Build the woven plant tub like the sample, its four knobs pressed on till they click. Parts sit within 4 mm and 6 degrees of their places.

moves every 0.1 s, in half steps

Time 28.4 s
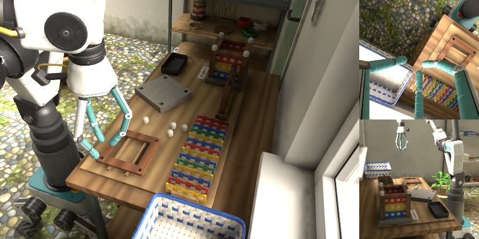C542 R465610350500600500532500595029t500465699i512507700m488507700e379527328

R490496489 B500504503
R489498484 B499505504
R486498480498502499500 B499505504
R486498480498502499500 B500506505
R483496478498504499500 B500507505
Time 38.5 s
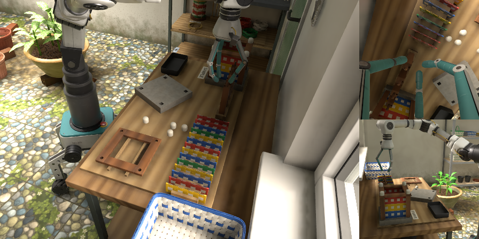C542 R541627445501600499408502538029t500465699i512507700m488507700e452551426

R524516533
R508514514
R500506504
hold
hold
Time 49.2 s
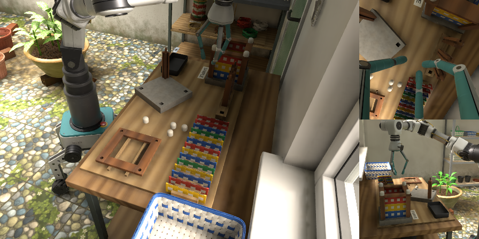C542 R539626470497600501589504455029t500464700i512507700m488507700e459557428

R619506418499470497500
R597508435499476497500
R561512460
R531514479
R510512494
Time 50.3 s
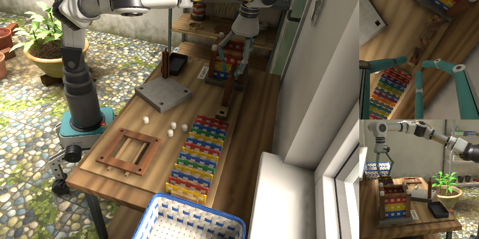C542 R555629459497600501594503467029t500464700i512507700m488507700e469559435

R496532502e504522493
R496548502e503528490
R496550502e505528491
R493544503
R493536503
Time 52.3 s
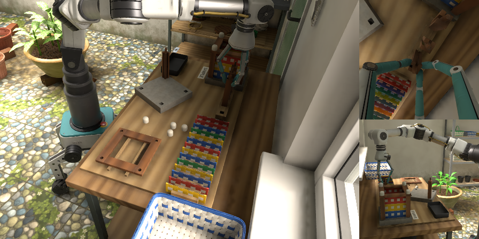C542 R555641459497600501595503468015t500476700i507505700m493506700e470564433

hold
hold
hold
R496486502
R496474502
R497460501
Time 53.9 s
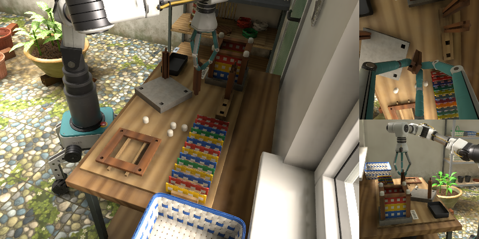C542 R521630466501600501544500410015t500476700i507505699m493505699e446565416

R321494542502620501500
R321494542502620501500
R324494541502620501500
R329496540503616502500
R340496537503608502500
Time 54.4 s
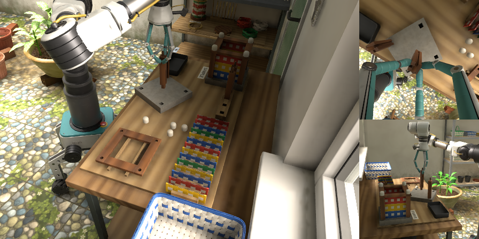C542 R486629474503600501466502406015t500476700i507505699m493505699e433584406

R363496530503592502500
R392498524501572503500
R431506517501548503500
R463514511
R485514505
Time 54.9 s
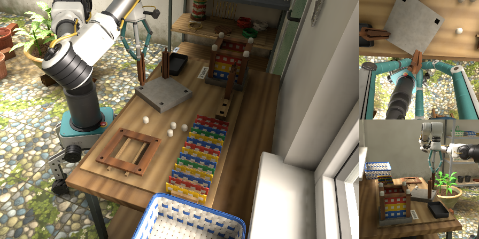C542 R466630478503600501427503432015t500476700i507505699m493505699e432596405

hold
hold
hold
hold
R499498502500498500500
R499498502502496501500
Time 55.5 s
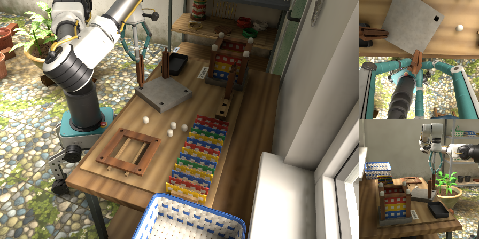C542 R466631478502600501426503433015t500476700i507505699m493505699e431597405

R499502502
R496506502
R496510502502498501500
R498512503
R498512503
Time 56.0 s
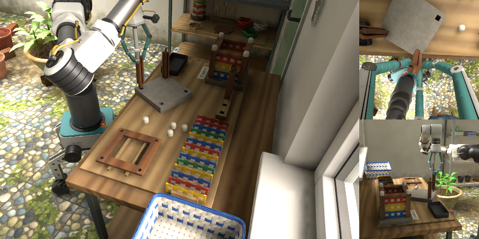C542 R466633478501600503427503431015t500476700i507505699m493505699e431600405

R498512503
R498512503
R499514502
R499514502e493526500
R499514502
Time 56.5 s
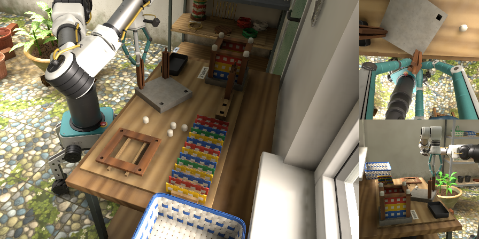C542 R466636478501600503428503431015t500476700i507505699m493505699e431603405

R496512502
R496512502
R498512503
hold
R498504503
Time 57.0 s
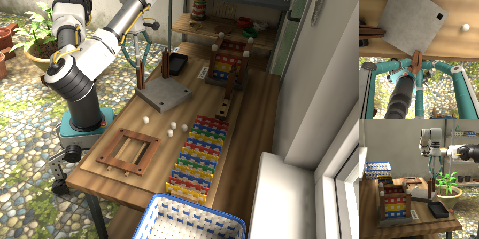C542 R466639478501600503428503431015t500476700i507505699m493505699e430606405

hold
hold
Rt500488500i505503500m495503500
Rt500483500i509505500m491505500
Rt500483500i512507500m488507500
Ri504503501m495503501
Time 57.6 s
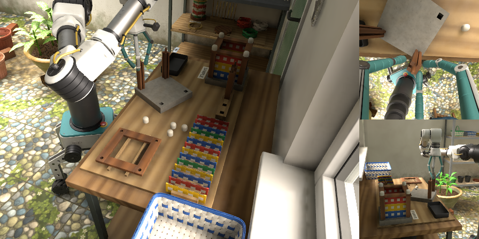C542 R466639478501600503428503431037t500460699i515509699m485509699e430606405

Rt500502500i498499500m502499500
Rt500506500i495497500m505497500
Rt500506500i496497500m504497500
hold
hold
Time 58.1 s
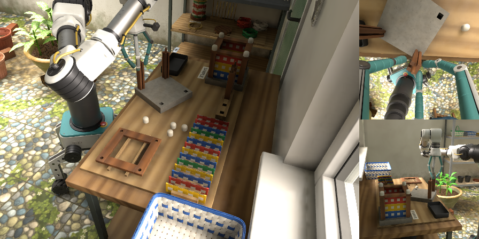C542 R466639478501600503428503431029t500464699i512507699m488507699e430606405

hold
R497496501
R497494501
R497488501
R497476501
R499450502
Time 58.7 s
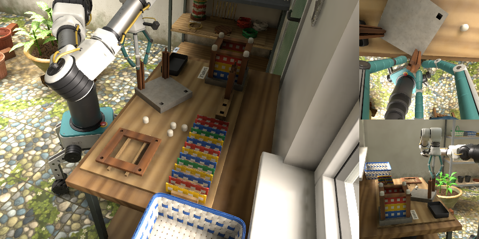C542 R466638478501600503428503431029t500464699i512507699m488507699e430606405

R503426502498502499500
R532418501500512500500
R566428500500526500500
R612454495499542502500
R649478493500554500500
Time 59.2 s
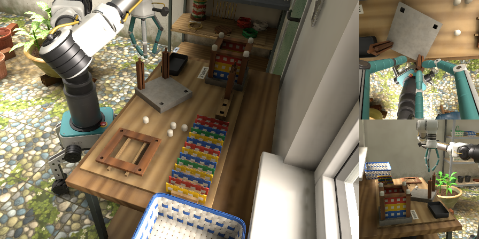C542 R477625477501600502418502442029t500464699i512507699m488507699e432587405

R671494490498562499500
R681500489498564499500e550384544
R684504489499566497500
R684504489499566497500
R684506489498566496500
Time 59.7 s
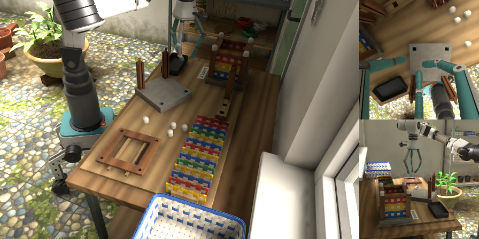C542 R509625475500600501402501478029t500464699i512507699m488507699e442562415

R684504489498566496500
R678504490499564495500e603452589
R668504491499562495500e604476588
R644506493499554495500e593492579
R615510494500544496500
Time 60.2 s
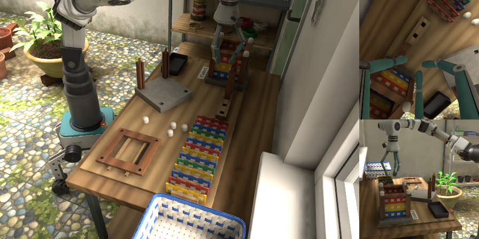C542 R543627473501600499402501520029t500464699i512507699m488507699e462551434

R574514497500528496500
R536516498
hold
R500506500
hold
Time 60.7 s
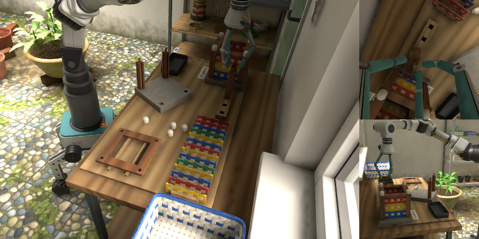C542 R553629473503600499405503532029t500464699i512507699m488507699e468552439

hold
hold
hold
R498514503
R498532503500502500500
R496546502
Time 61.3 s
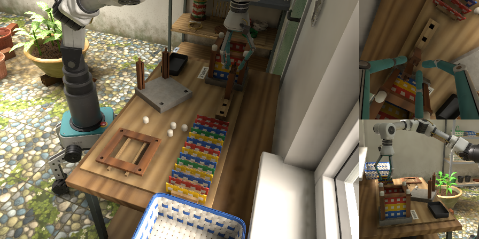C542 R553633473503600499405503532029t500464699i512507699m488507699e468552438

R497548501
R499544502
R500538500
R502524501
hold
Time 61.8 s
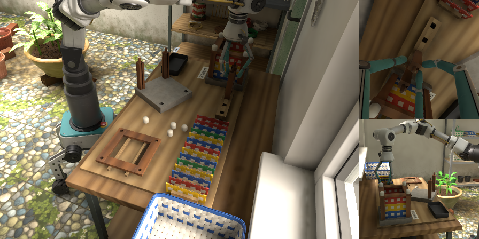C542 R554641473503600499406503533029t500464699i512507699m488507699e469555438

hold
hold
hold
Rt500514500i496498500m504498500
hold
hold
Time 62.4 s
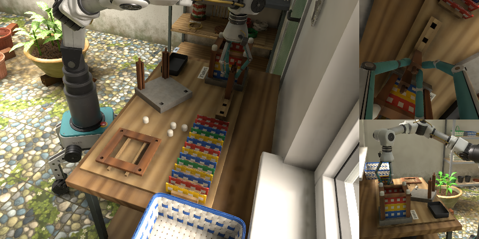C542 R554641473503600499406503533019t500474700i509506700m491506700e469555438

Rt500507500i497497500m503497500
Rt500509499i496495499m504495499
Rt500511498i495493499m505493499
Rt500513496i494491497m506491497
Rt500515495i493490496m507489496
Rt500516494i493488495m507488495
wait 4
Re505496508
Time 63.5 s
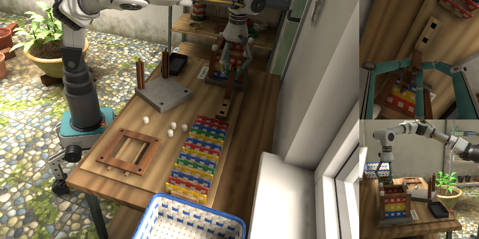C542 R554641473503600499406503533015t500476699i507505700m493505700e469555438

Re504488512
Re504482516
R496490502
R497480501
R497466501
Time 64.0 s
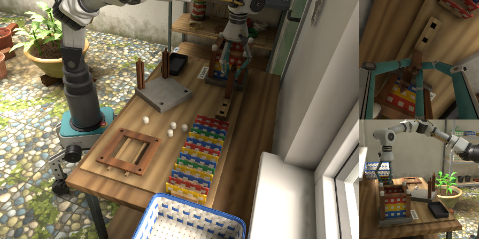C542 R554640473503600499406503533015t500476699i507505700m493505700e469552440

R497456501
R486452501500502500500
R467456497500506500500
R434466489500512500500
R398474479500520500500e423484445
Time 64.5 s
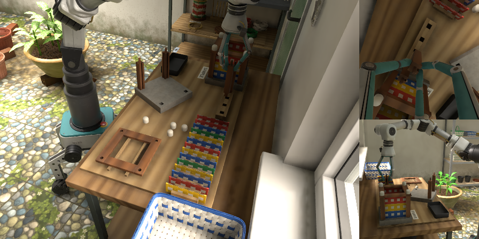C542 R550633472503600499407503536015t500476699i507505700m493505700e465549438

R361482471499528502500e396486428
R337486468499534502500
R327490466499538502500
R327492466499538502500
R335492469501536503500
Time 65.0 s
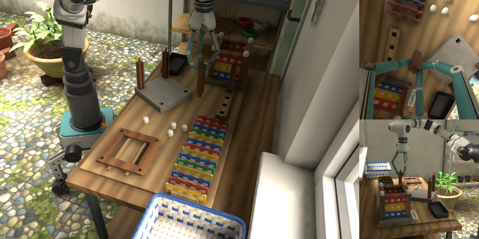C542 R521630465503600498417504555015t500476699i507505700m493505700e441549422

R347492471501532503500
R358494476501530503500e385546447
R372494477499526502500e388524466
R387496479499524502500e394506483
R419502487499518502500e426506488
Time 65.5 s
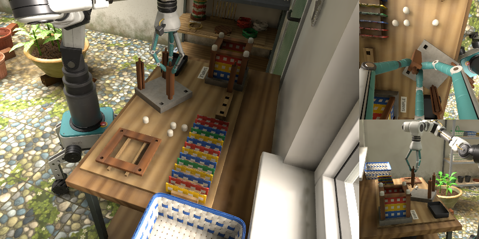C542 R493629459503600498429504571015t500476699i507505700m493505700e417556411

R453514493
R482514499
hold
hold
hold
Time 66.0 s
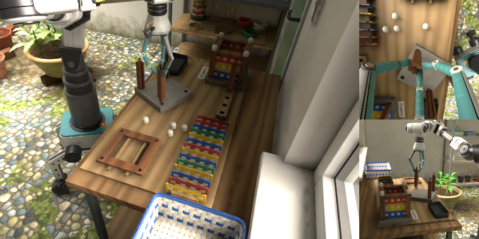C542 R488631458502600498433503574015t500476699i507505700m493505700e412557410

R499498502
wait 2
R499498502502500501500
R500500500
R500506500503500502500
R497508501
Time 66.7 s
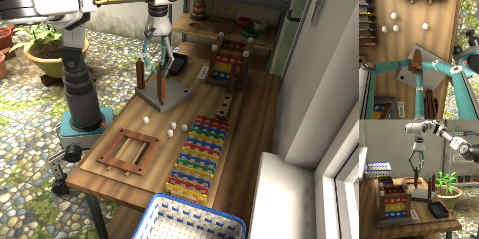C542 R488632458501600499433502574015t500476699i507505700m493505700e412558410

R497512501
R496512502
R498512503
R498512503
R499514502
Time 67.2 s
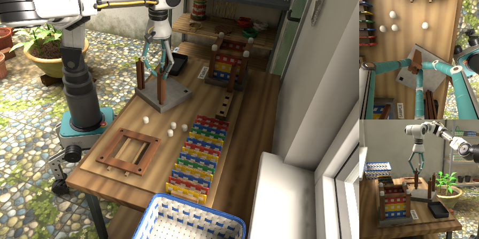C542 R488634458501600500433501574015t500476699i507505700m493505700e412559409

R499514502
R499514502
R498512503
R498512503
R496512502
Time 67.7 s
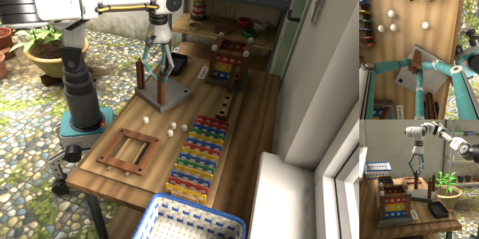C542 R488638458501600500433501574015t500476699i507505700m493505700e413560409

hold
R497504501
hold
R499500502
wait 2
Rt500484500i506504500m494504500
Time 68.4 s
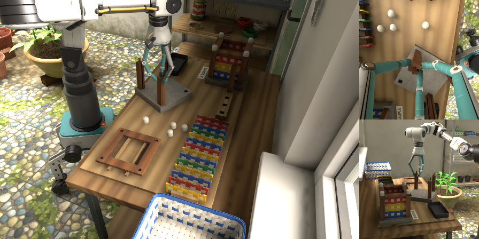C542 R488639458501600500433501574015t500476699i507505700m493505700e413560409

Ri510506500m490506500
Rt500483500i513508500m487508500
Rt500494500i504502500m496502500
Rt500502500i497497500m503497500
Rt500506500i494496500m506496500
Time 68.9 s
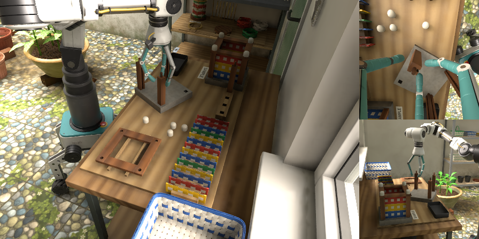C542 R488639458501600500433501574039t500459699i516510699m484510699e413560409

Ri496497500m504497500
hold
Ri499499500m501499500
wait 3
R495494504
R495488504
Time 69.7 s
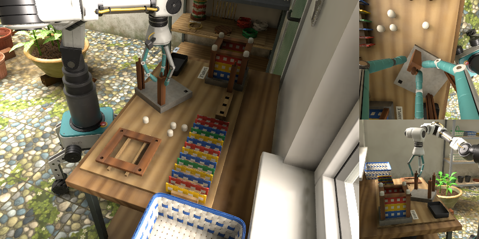C542 R488639458501600500433501574029t500464699i511507699m489507699e413560409

R497476505
R498452503
R502432504
R523424512498510499500
R548430522499520502500
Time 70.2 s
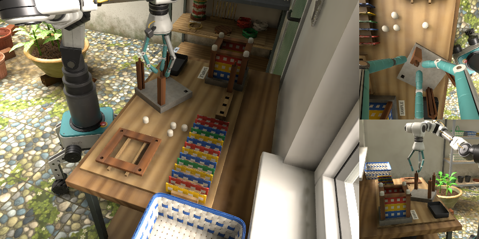C542 R489629458501600499434501576029t500464699i511507699m489507699e413557410

R580452534499534502500
R603474543499544502500
R622490550500552500500
R638498557499558497500
R650502562499562497500
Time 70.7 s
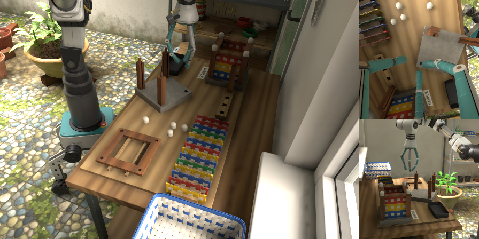C542 R511625467499600498462501592029t500464699i511507699m489507699e432543422

R658504564499564497500
R659504565499566497500e642478606
R659504565499566497500e644510595
R656504563499566497500e640542581
R649502559499564497500e635564574
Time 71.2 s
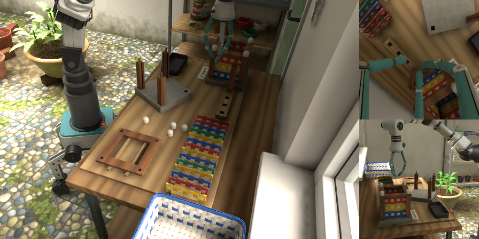C542 R543626480498600497505503600029t500464699i511507699m489507699e460538443

R631504553500556496500e621574563
R609508544500546496500e599574552
R575512531499534497500e572564536
R541516517e545550518
R516516508
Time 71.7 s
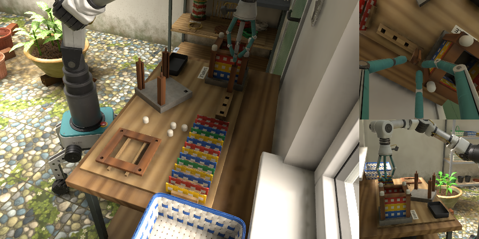C542 R561628487498600497531503595029t500464699i511507699m489507699e478550454

hold
hold
hold
hold
R497516501501502498500
R497532501
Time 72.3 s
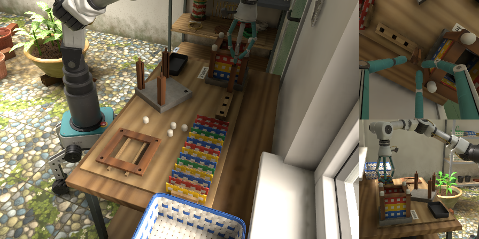C542 R561630487499600497532503595029t500464699i511507699m489507699e479551453

R497546501
R497550501
R497544501
R496538500
R496524500
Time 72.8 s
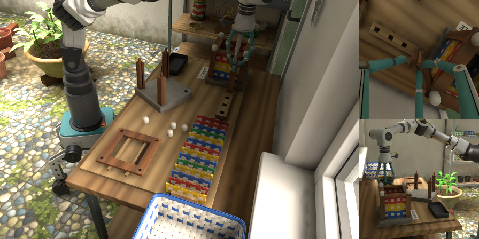C542 R561639486499600497533503594029t500464699i511507699m489507699e480554452

hold
hold
hold
hold
Rt500514500i496498500m504498500
hold
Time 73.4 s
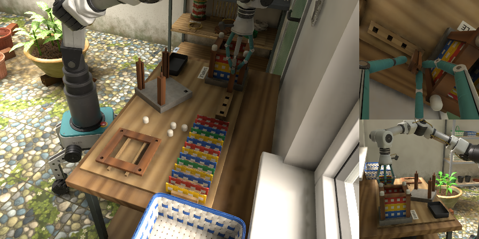C542 R561641486499600498533503594026t500467699i511506699m489506699e480555452

hold
Rt500507500i498498500m502498500
Rt500509500i497495500m503495500
Rt500512500i495493499m505493499
Rt500514498i494491498m506491498
Rt500515496i494490496m506489496
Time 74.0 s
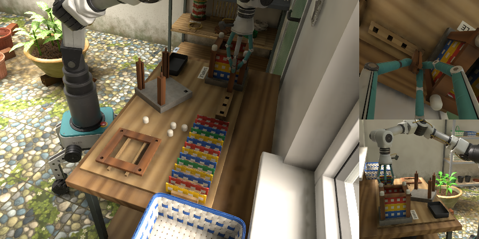C542 R561641486499600497533503594016t500476701i508506701m492506701e480555452

Rt500516494i494488495m506488495
hold
hold
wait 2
R497486501
R497474501
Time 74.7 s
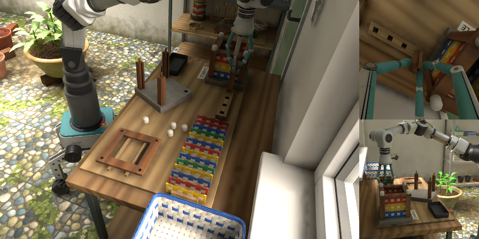C542 R561641486499600498533503594016t500476700i508505700m492505700e480555452

R497460501
R495450501e498498499
R486444501500494500500e491492495
R469444498500482500500e481488482
R431456494500460500500e456486453
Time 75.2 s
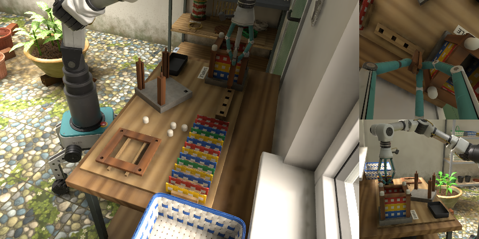C542 R559632486499600498528502596016t500476700i507505700m492505700e478552451

R395470488500436500500e432492422
R356484484500412500500e408504393
R332492481500398500500e395524379
R323494480500392500500
R326496482500394500500
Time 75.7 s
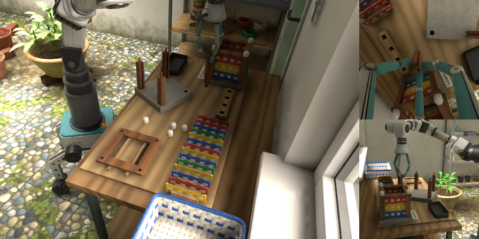C542 R531629482502600498468502595016t500476700i508505700m492505700e460553431

R352496486499408502500
R382500490499426502500
R424508494499452502500
R460516497
R484514500
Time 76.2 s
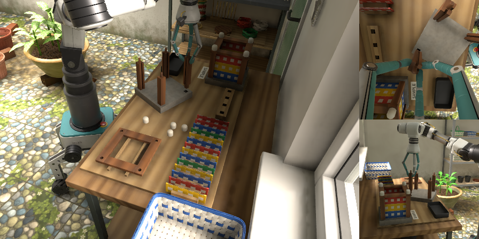C542 R512630480503600499433502574016t500476700i507505700m492505700e447561418

hold
R496502502499500502500
hold
hold
hold
hold
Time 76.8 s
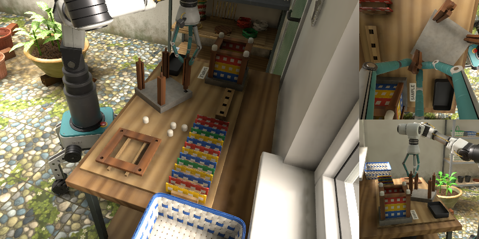C542 R512631480502600499433502574016t500476700i507505700m492505700e447562418

R501498503
R501502503498502499500
R501506503
R498510503
R496512502
R496512502
